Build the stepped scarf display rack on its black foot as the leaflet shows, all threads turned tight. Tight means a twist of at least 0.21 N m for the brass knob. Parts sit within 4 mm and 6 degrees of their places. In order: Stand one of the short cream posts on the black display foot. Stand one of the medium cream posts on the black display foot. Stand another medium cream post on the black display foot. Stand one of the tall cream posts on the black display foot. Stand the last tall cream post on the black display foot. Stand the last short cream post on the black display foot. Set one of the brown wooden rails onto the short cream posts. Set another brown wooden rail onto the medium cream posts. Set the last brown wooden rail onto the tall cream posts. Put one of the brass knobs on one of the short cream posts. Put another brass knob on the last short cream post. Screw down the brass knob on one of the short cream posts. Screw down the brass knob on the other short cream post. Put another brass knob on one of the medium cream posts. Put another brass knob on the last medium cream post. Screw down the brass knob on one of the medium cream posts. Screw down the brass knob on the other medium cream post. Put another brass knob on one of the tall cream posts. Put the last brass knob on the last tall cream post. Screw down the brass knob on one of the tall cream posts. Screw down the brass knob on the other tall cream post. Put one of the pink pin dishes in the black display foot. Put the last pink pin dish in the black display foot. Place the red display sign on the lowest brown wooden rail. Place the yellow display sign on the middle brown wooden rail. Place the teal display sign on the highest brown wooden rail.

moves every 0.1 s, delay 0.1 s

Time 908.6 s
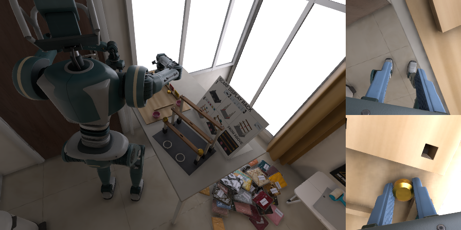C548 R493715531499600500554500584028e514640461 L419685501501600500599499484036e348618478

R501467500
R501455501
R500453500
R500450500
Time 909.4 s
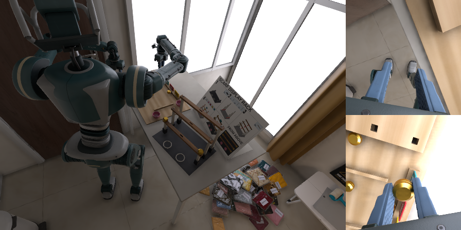C548 R493681531499600501554500584028e520626460 L419685501501600500599499484036e348618478

R500495500
hold
R500500500
B500500499
B498499493
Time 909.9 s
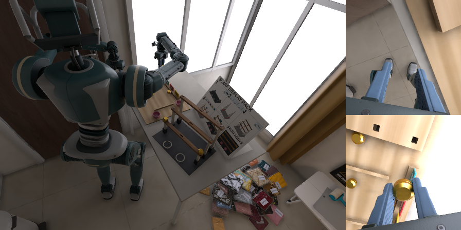C548 R494678531498600500554500584028e520624461 L419685501501600500599499484036e348617478

B495499483
B492498471
B489498459
B487497448
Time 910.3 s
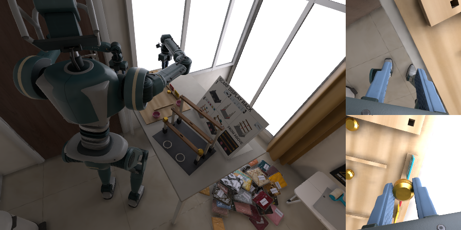C548 R503678523499600500559500581028e524624454 L427685498501600500598499478036e353617479

B485497440
B483496432
B481496427
B480496425
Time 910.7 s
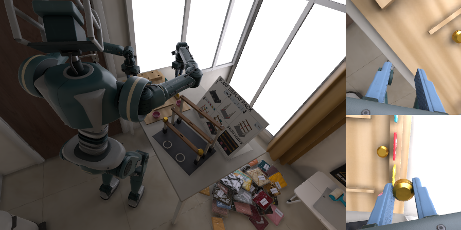C548 R528679498499600501573500568028e535624427 L449685487501600500592499460036e371617483

B480496423
B480496424
B481496427
B483497432
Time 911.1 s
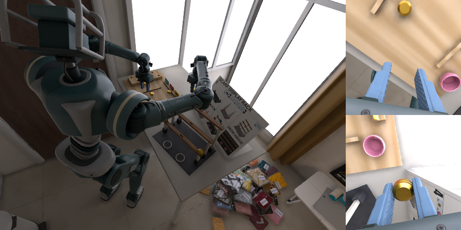C548 R552679461499600501587501550028e542624391 L472685469500600499580499440036e396617482

B485497438
B486497447
B489497458
B492498469
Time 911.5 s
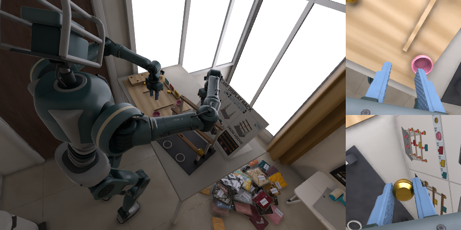C548 R564679430499600502594501534028e542624360 L487685452500600500568499427036e415617478

B495499482
B498500493
hold
hold
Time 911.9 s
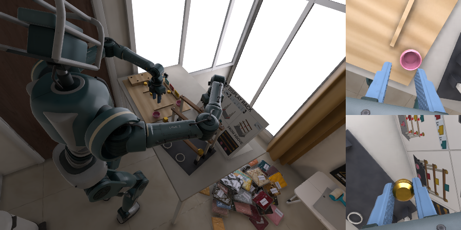C548 R566678421499600501596500529028e540624350 L490685447500600500565499424036e421617476

hold
hold
L496502510500495500503
L493505522500489500500
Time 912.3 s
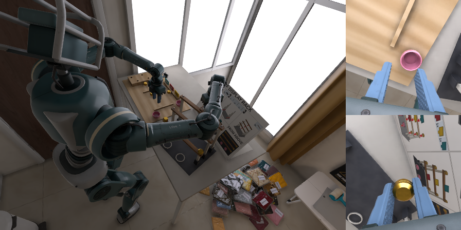C548 R566679421499600501596501529028e540624351 L490685447501600499565499424036e421617476

L490507531500484500500
L488507535500482500500
L488507537500481500500
L488508537500481500500
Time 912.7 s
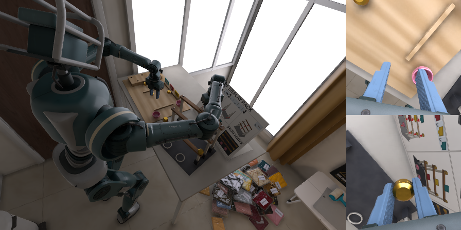C548 R566678421499600501596501529028e540624350 L485687461501600499582499442039e414619479

L488508537500481500500
L488508537500481500500
L488507537500481500500
L487507537501481500500
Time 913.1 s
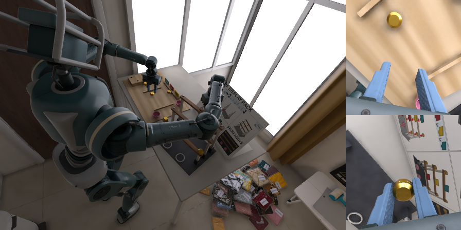C548 R566679421499600501596500529028e540624350 L480691477501600499595499468039e407621482

L487507537501481500500
L488508536500481500500
L489508536500481500500
L488507537500481500500
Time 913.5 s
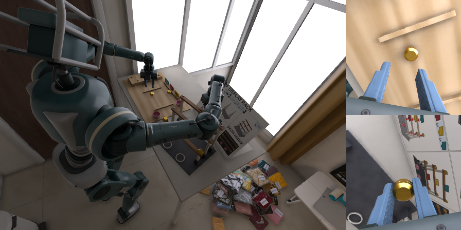C548 R566679421499600501596500529028e540624350 L474694493501600499600499496039e401623484

L488507537500481500500
L488508536500481500500
L488508536501481500500
L488509536501482500500
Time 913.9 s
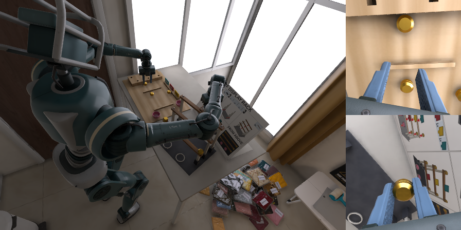C548 R566679421499600501596500529028e540624350 L469698509501600499597499525039e400625484

L490510530501485500500
L492510524500488500500
L496506513500493500500
hold
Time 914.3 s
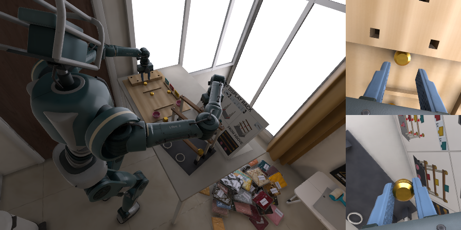C548 R566679421499600501596500529028e540624350 L465702521501600499589500545039e402628483

hold
L500500500
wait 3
L501501500
hold
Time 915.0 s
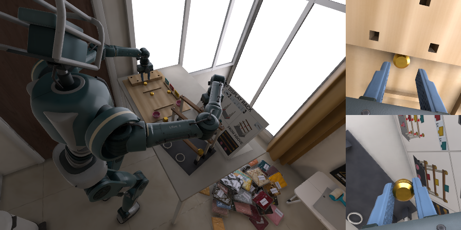C548 R566679421499600501596501529028e540624350 L465702521501600499589499546039e402629483

hold
hold
L497512500500499500500
L495523500500498501500
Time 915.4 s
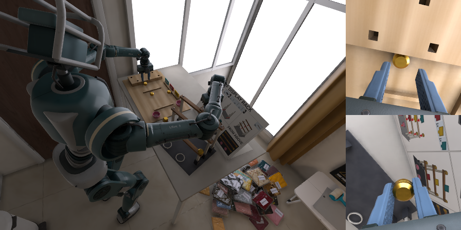C548 R566678421499600501596501529028e540624350 L465703521501600499589499546039e403629483

L496527500500498501500
L499523500
L500514500
L500504500
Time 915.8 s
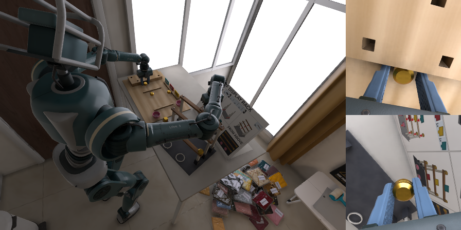C548 R566679421499600501596501529028e540624350 L463713521500600499588500548039e404634482

hold
L500500500500500500461
L500500500
hold
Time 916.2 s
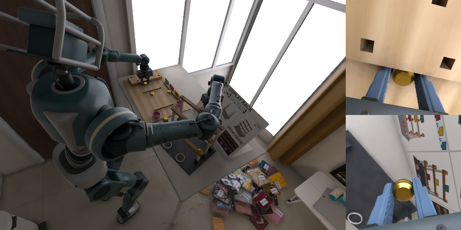C548 R566679421499600501596501529028e540624350 L464714521500600499588500548031e405635481

hold
hold
hold
L500480500
L501463498
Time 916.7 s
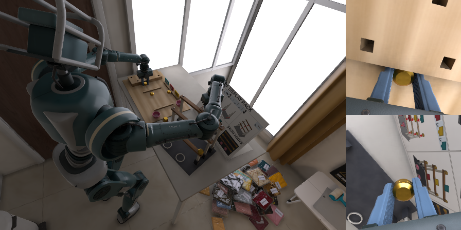C548 R566679421499600501596501529028e540624350 L463713521500600499588501548028e405635481

L506463488500498499500e490476507
L512474475500496500500
L518479464500495500500
L522480456499494500500
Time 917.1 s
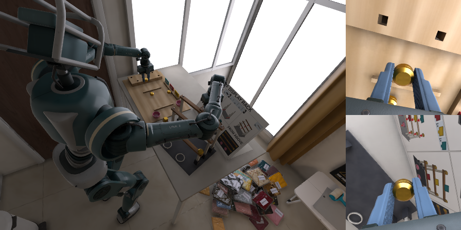C548 R566679421499600501596501529028e540624350 L467699514501600500586500551028e401626484

L523480453499494500500
L524480453500494500500
L524480453500494500500
L524480452499494500500
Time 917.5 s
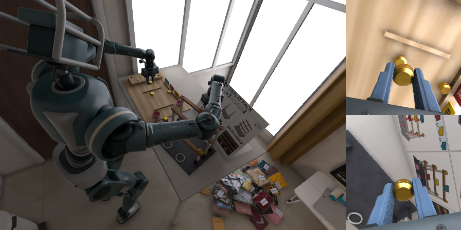C548 R566679421499600501596501529028e540624350 L477690494501600500581499559028e403621483

L524480453499493500500
L524480453500493500500
L524480453500494500500e527488488
L524480452499494500500e527487486
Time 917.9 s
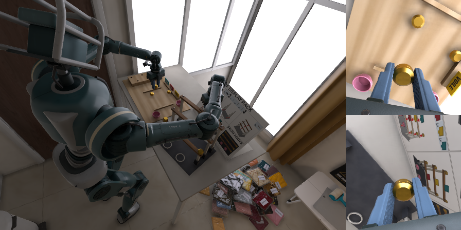C548 R566679421499600501596501529028e540624350 L488681473501600500575500566028e412617480

L524480453500493500500
L523480453500493500500
L523480453500494500500
L524480453499494500500
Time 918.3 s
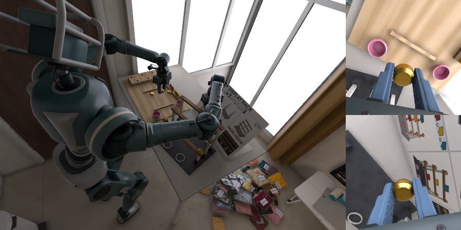C548 R566679421499600501596501529028e540624350 L498673453500600499568500573028e424612473

L524480454500494500500
L524480454500494499500
L523481453500494499500
L522481455500494499500
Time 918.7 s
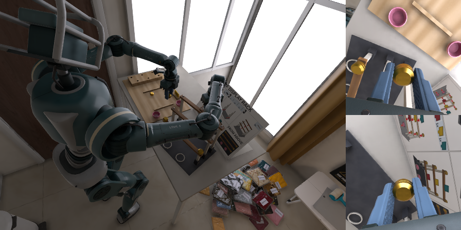C548 R566679421499600501596501529028e540624350 L509664432500600499561501579028e437608462

L518485464500495500500
L513489475500496500500
L507494487
hold
